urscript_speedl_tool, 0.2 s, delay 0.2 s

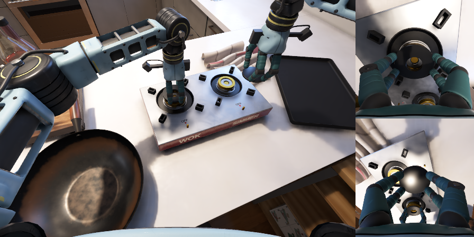R 236 325 402, -1 100 1, 2 1 -100, 42, tips 20 -28 130, 19 30 130, -19 30 130, -19 -29 130. L -12 419 407, 0 100 -1, -11 1 99, 67, tips 19 40 130, 19 -42 131, -19 -42 131, -19 41 131. Base. Head 0 55. Camera 523, 0 82 57, 100 0 0

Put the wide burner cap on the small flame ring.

speedl(in_tool([0.000, 0.000, 0.000, 0.00, 0.00, 0.00]), a=5) # right
rq_move(194) # right
set_thumb([0.000, 0.000, 0.000]) # right
set_index([0.000, 0.000, 0.000]) # right
set_middle([0.000, 0.000, 0.000]) # right
set_ring([0.000, 0.000, 0.000]) # right
speedl(in_tool([-0.004, -0.003, 0.015, 0.00, 0.05, 0.00]), a=5) # left
rq_move(137) # left
set_thumb([0.000, 0.000, 0.000]) # left
set_index([0.000, 0.000, -0.005]) # left
set_middle([0.000, 0.000, 0.000]) # left
set_ring([0.000, 0.000, 0.000]) # left
set_base([0.000, 0.000, 0.00])
set_head([0.00, 0.00])
